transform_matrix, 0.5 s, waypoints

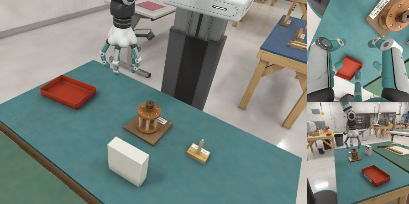R 466 -102 200, 0 -1 -100, 95 -31 0, 90, tips 0 -56 147, 49 -16 147, 30 41 147, -30 41 147, -49 -16 147. Camera 1054 316 617, -70 -33 -63, -49 87 10
matrix: 0.310 0.951 -0.004 0.466 0.951 -0.310 -0.007 -0.102 -0.008 -0.001 -1.000 0.200; gripper: 0.090; thumb: 0.000 -0.056 0.147; index: 0.049 -0.016 0.147; middle: 0.030 0.041 0.147; ring: -0.030 0.041 0.147; little: -0.049 -0.016 0.147

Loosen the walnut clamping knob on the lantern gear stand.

matrix: 0.913 0.408 0.002 0.494 0.408 -0.913 0.002 -0.019 0.003 -0.001 -1.000 0.194; gripper: 0.066; thumb: 0.000 -0.043 0.145; index: 0.034 -0.011 0.144; middle: 0.021 0.029 0.144; ring: -0.021 0.029 0.144; little: -0.034 -0.011 0.144
